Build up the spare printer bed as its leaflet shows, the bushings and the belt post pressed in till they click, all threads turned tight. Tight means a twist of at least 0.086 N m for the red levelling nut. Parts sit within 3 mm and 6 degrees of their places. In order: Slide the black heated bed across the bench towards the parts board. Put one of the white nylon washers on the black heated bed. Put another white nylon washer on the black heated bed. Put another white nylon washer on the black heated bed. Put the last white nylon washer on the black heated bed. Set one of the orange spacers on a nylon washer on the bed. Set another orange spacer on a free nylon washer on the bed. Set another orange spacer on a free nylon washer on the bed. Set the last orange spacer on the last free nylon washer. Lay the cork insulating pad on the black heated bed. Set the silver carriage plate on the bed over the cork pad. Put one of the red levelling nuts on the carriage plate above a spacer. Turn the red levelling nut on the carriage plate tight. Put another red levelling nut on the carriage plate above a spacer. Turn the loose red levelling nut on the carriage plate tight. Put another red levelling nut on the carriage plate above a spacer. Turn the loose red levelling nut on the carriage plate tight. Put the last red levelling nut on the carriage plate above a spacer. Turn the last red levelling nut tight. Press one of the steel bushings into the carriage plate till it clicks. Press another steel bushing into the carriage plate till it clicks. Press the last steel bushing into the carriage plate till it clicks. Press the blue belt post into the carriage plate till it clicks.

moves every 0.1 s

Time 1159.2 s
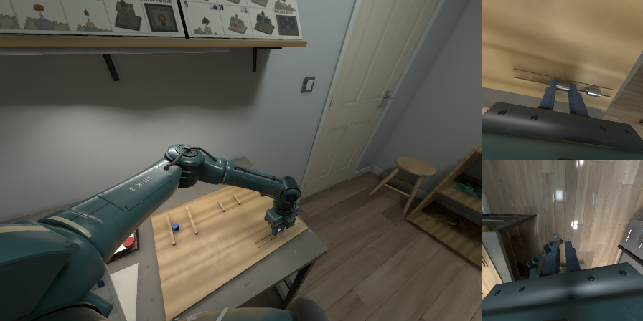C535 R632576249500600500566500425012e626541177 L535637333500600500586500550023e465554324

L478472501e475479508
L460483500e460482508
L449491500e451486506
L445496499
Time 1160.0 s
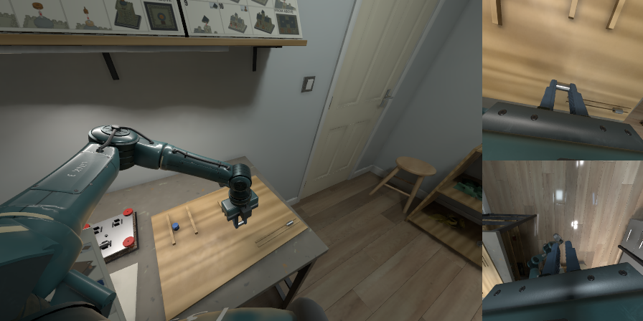C535 R632576249500600500566500425012e626541177 L497626332500600500586499550023e427544324

L445499499
L445498499
L445499499499500501500
L444499500
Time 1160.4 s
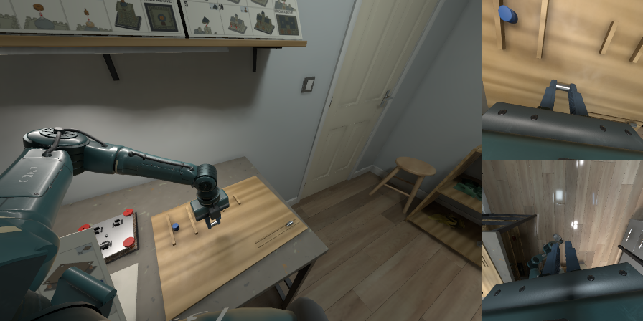C535 R632576249500600500566500425012e626541177 L473626332500600500586499551023e406542315

L445499499
L445499499
L445499499
L446499499
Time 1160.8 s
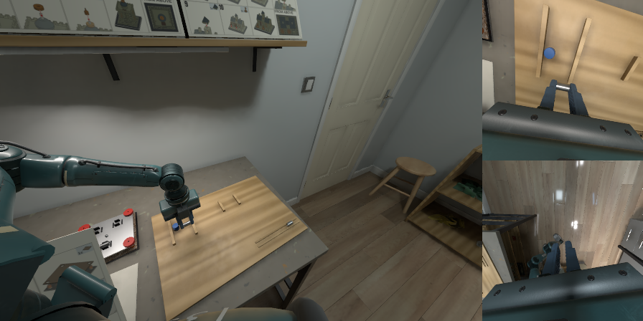C535 R632576249500600500566500425012e626541177 L450626332500600500586500551023e389542299

L445499499
L445499500
L445500500
L445500499500499500500
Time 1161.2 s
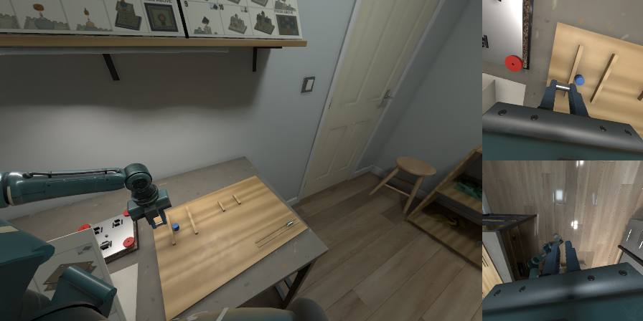C535 R632576249500600500566500425012e626541177 L429625331500600500586500551023e378542281

L446500499
L445500500
L445501500e493503472
L445502499e495506475
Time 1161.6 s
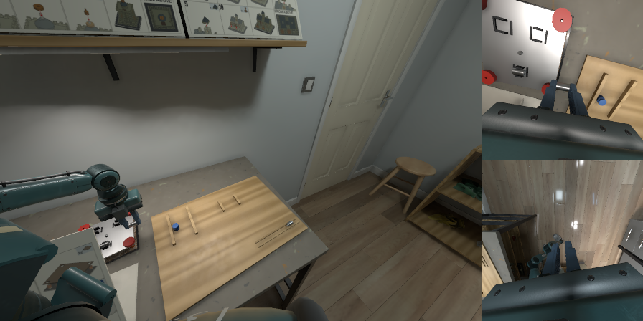C535 R632576249500600500566500425012e626541177 L403625331500600500586500552023e373543268

L445503499
L446504500
L448505499
L453505500
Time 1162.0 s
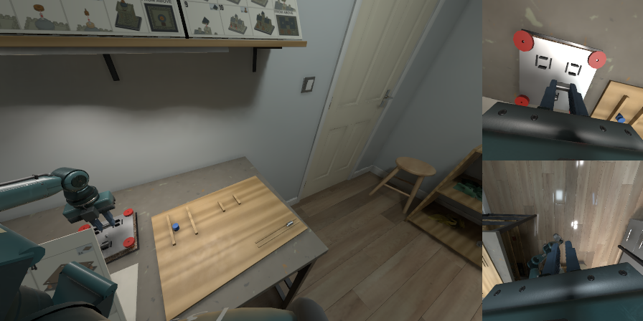C535 R632576249500600500566500425012e626541177 L380627330500600500586500552023e372544261

L465505500
L477504500
L489501500
L497500500
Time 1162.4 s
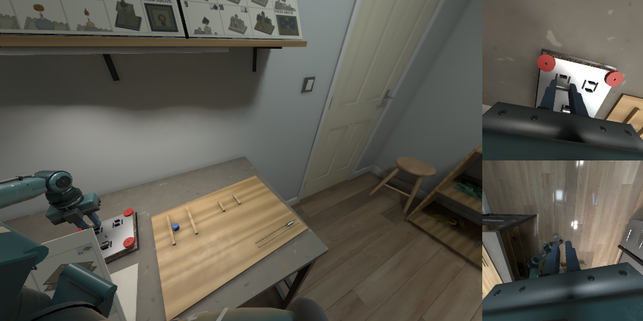C535 R632576249500600500566500425012e626541177 L369629330500600500586500552023e372544261

hold
hold
L500500500
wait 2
L500505500
L500510500
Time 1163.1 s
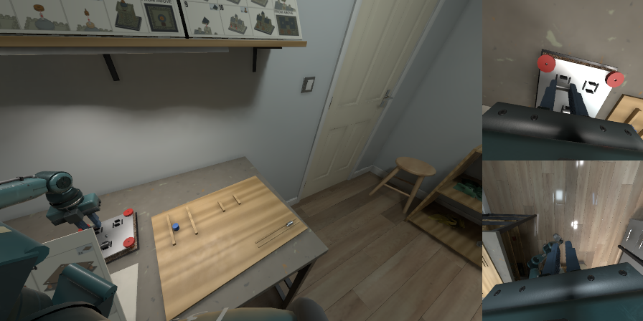C535 R632576249500600500566500425012e626541177 L369630330500600500585500552023e372544262

L500511500
L500509500
L500508500
L500508500
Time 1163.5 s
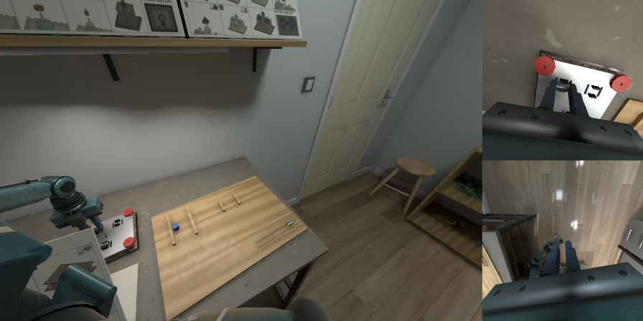C535 R632576249500600500566500425012e626541177 L369634330500600500586500552023e372543264

L500505500
hold
hold
L500505500
L500508500
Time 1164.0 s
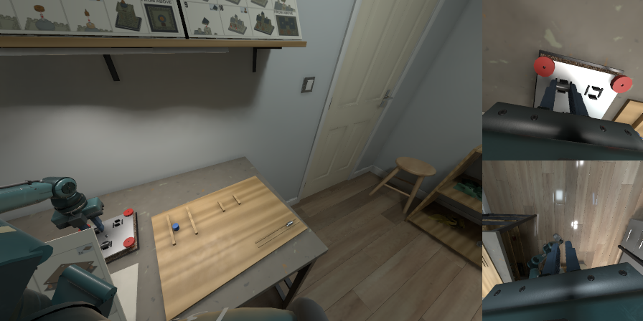C535 R632577249500600500566500425012e625541177 L369635331500600500585500552023e372543265

L500511500
L500514500
hold
L500514499
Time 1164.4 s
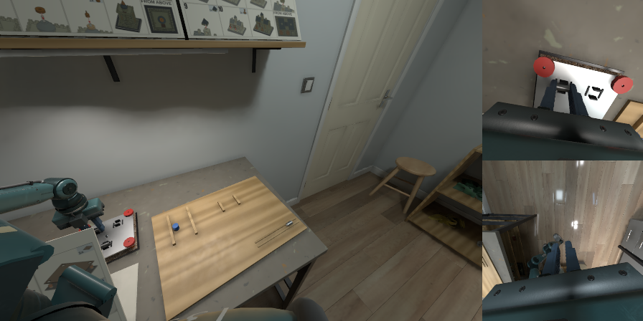C535 R632577249500600500566500425012e625541177 L368635331500600501585500552023e372543266

hold
hold
L500508499
L500504499
L500501500
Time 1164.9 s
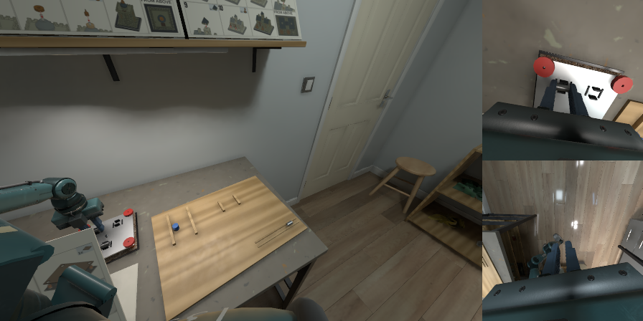C535 R632576249500600500566500425012e625541177 L369635330500600501585500552023e372543265

L500499500
hold
L500498500
hold
hold
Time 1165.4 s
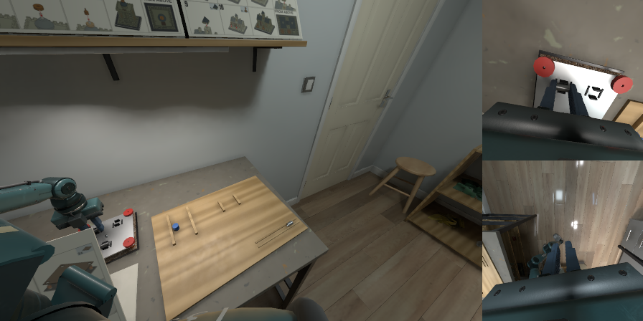C535 R632576249500600500566500425012e626541177 L369635330500600500585500552023e372543264

L500499500500500500510
L501500500500500500507
hold
L500501499
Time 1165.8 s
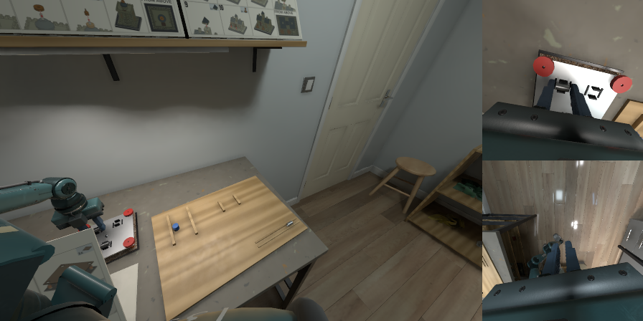C535 R632576249500600500566500425012e626541177 L369635330500600501585500552030e372543264

hold
hold
hold
hold
L504488501499500500505
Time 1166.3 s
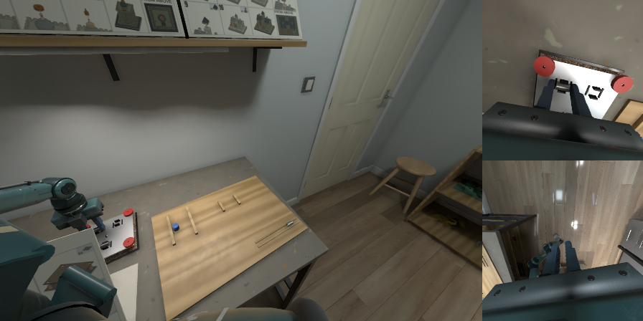C535 R632576249500600500566500425012e626541177 L369635330500600500585500552030e372543264

L512477501
L530480502
L545492502
L554498503
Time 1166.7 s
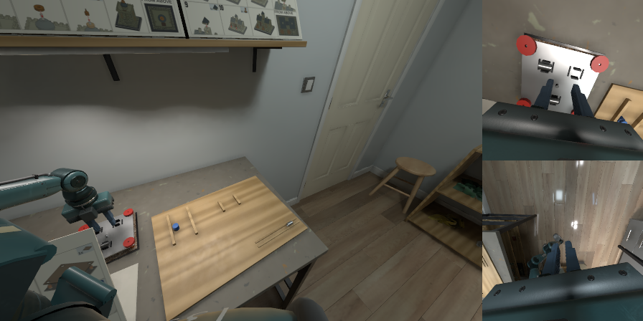C535 R632576249500600500566500425012e626541177 L383628331500600500585500552035e372543263

L555498503e504503513
L555498503
L555498504
L555499502
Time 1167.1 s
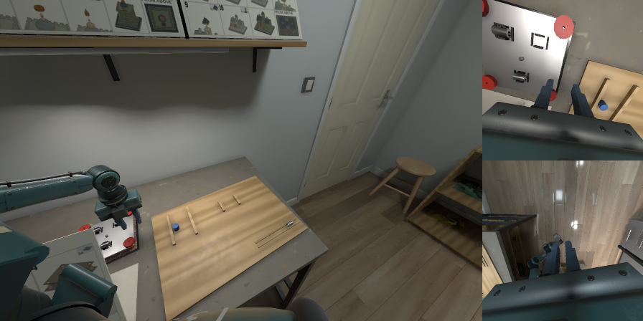C535 R632576249500600500566500425012e626541177 L407627333500600500585500552035e374543270

L555499503
L554498503
L555498503
L554499503500501500500
